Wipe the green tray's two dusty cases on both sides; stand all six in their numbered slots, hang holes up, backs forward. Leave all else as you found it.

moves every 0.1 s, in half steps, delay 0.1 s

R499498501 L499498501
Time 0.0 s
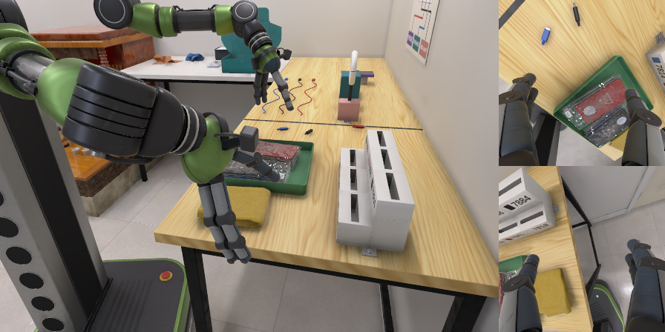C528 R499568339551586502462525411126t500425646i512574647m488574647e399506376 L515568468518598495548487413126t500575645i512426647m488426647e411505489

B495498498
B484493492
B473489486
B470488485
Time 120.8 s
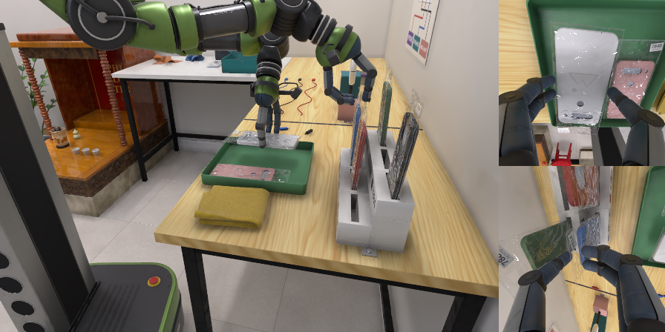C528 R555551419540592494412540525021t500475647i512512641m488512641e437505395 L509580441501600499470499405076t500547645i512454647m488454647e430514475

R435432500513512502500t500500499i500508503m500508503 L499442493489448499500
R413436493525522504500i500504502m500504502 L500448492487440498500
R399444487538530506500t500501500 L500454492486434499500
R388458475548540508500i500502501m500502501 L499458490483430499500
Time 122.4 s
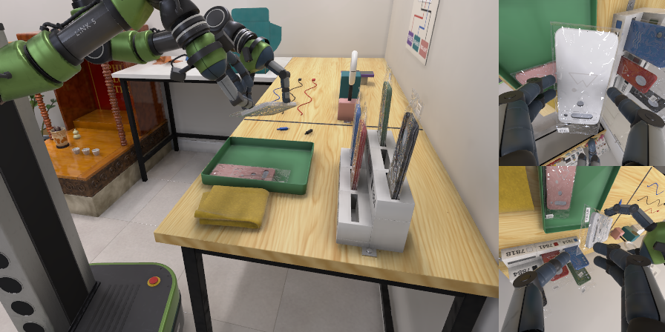C528 R495543403553572546489452587034t500474646i512525647m488525647e387526375 L509557432525585453582455463076t500547645i512454647m488454647e397526482

R483510494514514503500 L497494494489492499500
hold
hold
L497498500
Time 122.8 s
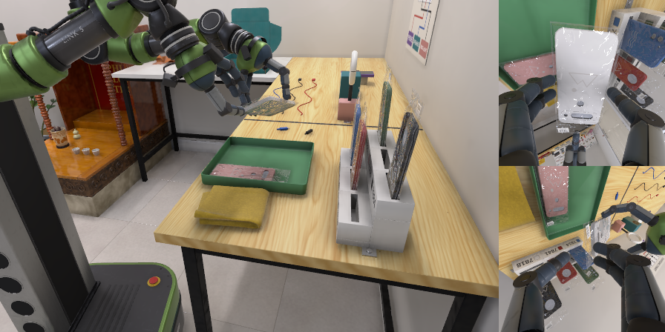C528 R492545402555568547498444583034t500474646i512525647m488525647e381527374 L509556431528581449583453471076t500547645i512454647m488454647e394526482

hold
R502502509
R509506522
R518512535
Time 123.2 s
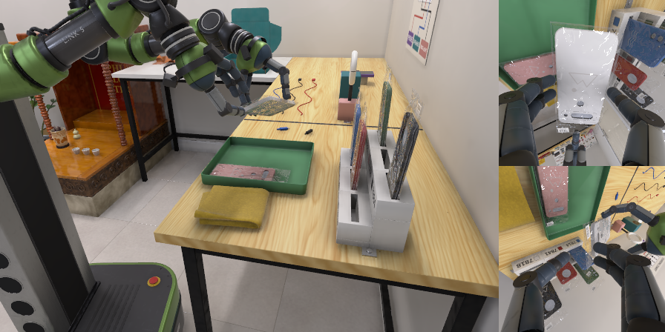C528 R493546402555568548498444583034t500474646i512525647m488525647e381527374 L509556431528581449583453471076t500547645i512454647m488454647e394526482

R524516544
R525516545
R521514541
R514510530
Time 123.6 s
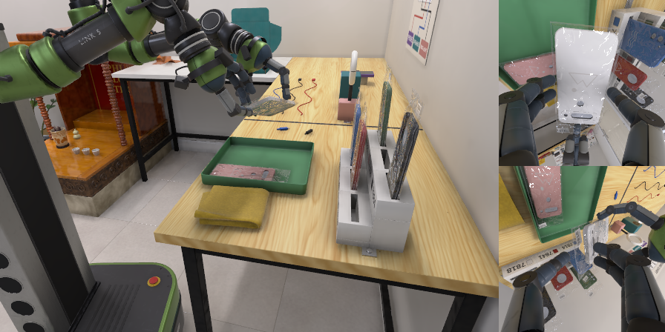C528 R497548409555569547498444583034t500474646i512525647m488525647e385526375 L509556431528581449583453471076t500547645i512454647m488454647e394526482

hold
hold
hold
hold
Rt500518499i500488500m500488500
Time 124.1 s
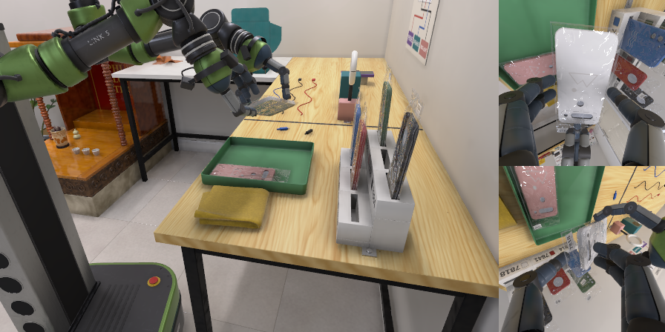C528 R498549412555569547498444583034t500474646i512525647m488525647e388526376 L509556431528581449583453471076t500547645i512454647m488454647e394526482

Rt500519498i500479493m500479493
Rt500519497i500480492m500480492
Rt500511497i500480491m500480491
Rt500512497i500482490m500482490
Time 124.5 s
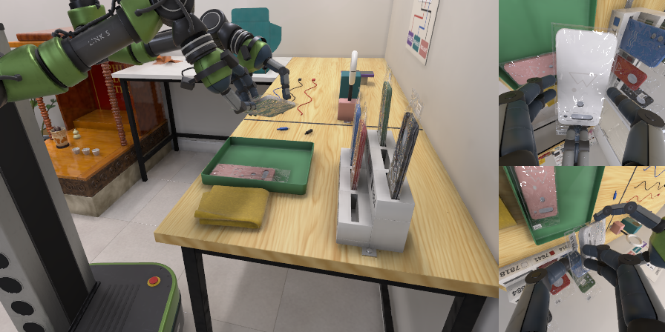C528 R498549412555568548498444583003t500489645i512508642m488509642e388526376 L509556431528581449583453471076t500547645i512454647m488454646e394526482

Rt500516495i500482489m500482489
Ri500483488m500483488 Lt500493500i500506500m500507500
Ri500483488m500483488 Lt500494500i500507500m500507500
Ri500483488m500483488 Lt500501500i500501500m500501500
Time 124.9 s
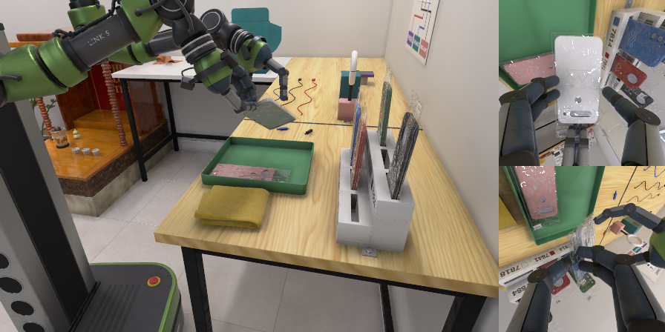C528 R498549412555569547498444583000t500489647i512500638m488500637e388526376 L509556431528581449583453471061t500538645i512460647m488461646e394526482

Ri500483487m500484487
L497500500
hold
hold
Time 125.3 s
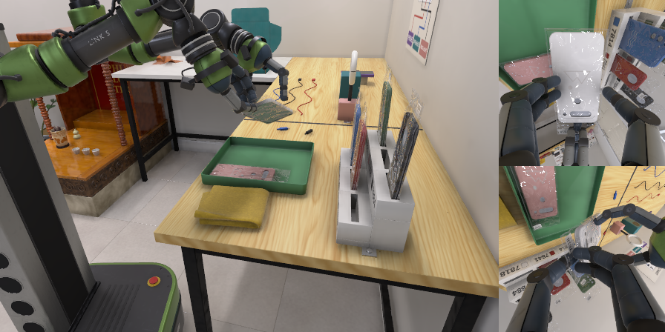C528 R498549412555569547498444583000t500486648i512496635m488496634e388526376 L509556431528581449583453471062t500540645i512461647m488461646e394526482

hold
Lt500508500i500492500m500492500
Lt500513500i500487500m500487500
hold
hold
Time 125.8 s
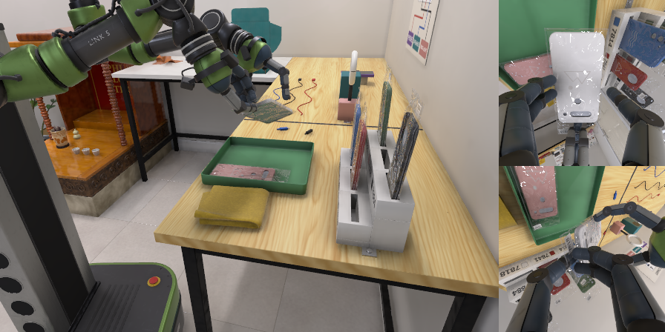C528 R498549412555569547498444583000t500486648i512496634m488495633e388526376 L509556431528581449583453471079t500549646i512452647m488453647e394526482

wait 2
L499496501
L497494503
L494484508
L488472516503500500500
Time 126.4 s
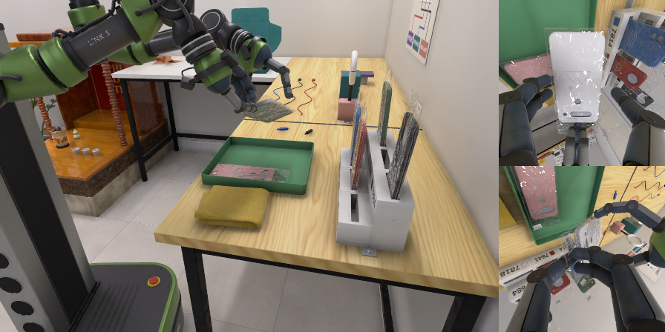C528 R498549412555569547498444583000t500486648i512496634m488495633e388526376 L509556431528581449583453471087t500553645i512448647m488448646e394526482

R503498494496496498500 L482464519508508500500
R511494485489488497500 L475464514515518502500
R520490471482476495500 L474470507524528502500
R530486459472464493500 L475482499528536501500
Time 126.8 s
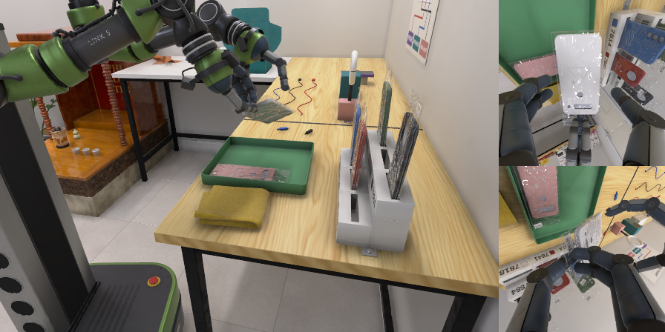C528 R499549411555569547495446584000t500486648i512496634m488495633e388526376 L506551434526583451582454466087t500553645i512448647m488448646e393526482

R539482451465454491500 L475494493531542501500
R545478443457446491500 L475506488531546501500
R551474437450442489500 L475516482533548500500
R554474432444438489500 L477524478531550499500
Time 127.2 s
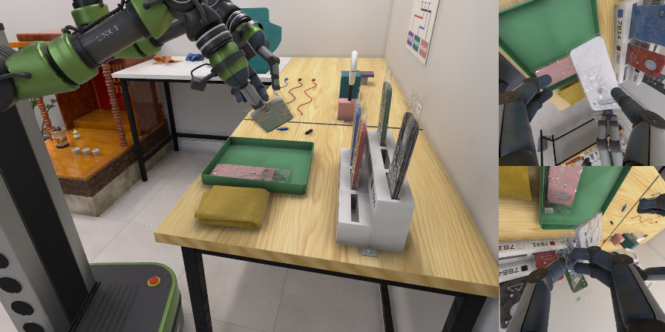C528 R505547404546576546473463589000t500486648i512495634m488495633e394526377 L502550433516591461572463442087t500553645i512448647m488448646e398525481

R558472430440436487500 L477532475530552500500
R561470428438434489500 L479536474528554498500
R563472429435436489500 L479542471527556500500
R564472431434440490500 L480544469526556498500
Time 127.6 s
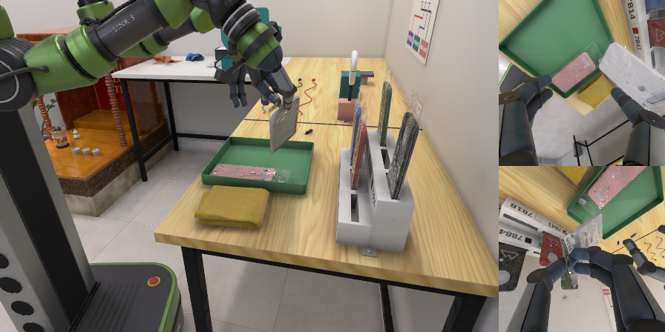C528 R514543392536587535440493580000t500486648i512495634m488495633e403524377 L499555430507597475551475418087t500553645i512448647m488448646e404524479

R565476432434444490500 L480546469523558498500
R565476435435450491500 L483546470520558498500
R564480439440456490500 L483546470518556499500
R560484445447464489500 L486546472517554498500
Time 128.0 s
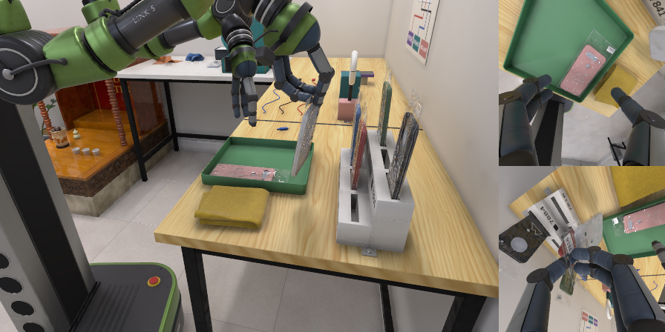C528 R525539380532594512418521553000t500486648i512495634m488495633e412521376 L495563425502599487521487403087t500553645i512448647m488448646e409523476

R559492452457470488500 L486542475516552499500
R558496460467478487500 L487538477513548499500
R554504470476486489500 L488534478510540499500
R546512479488492492500 L489528483508534500500
